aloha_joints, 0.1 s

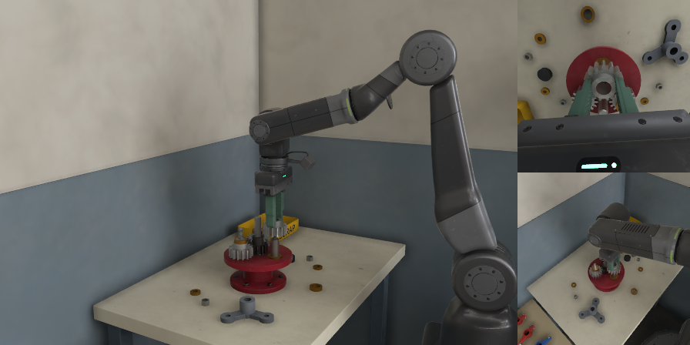R joints -1 24 82 0 74 5, 521 -58 971, 0 0 -100, 7 100 0, 31. Torso joints 349. Base. Camera 103 1085 1347, 36 -91 -21, -93 -37 -1
[-0.018, 0.413, 1.439, -0.005, 1.292, 0.089, 0.28, 0.349, 0.000, 0.000, 0.000]

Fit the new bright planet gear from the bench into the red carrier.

[-0.015, 0.420, 1.451, -0.005, 1.272, 0.087, 0.00, 0.349, 0.000, 0.000, 0.000]
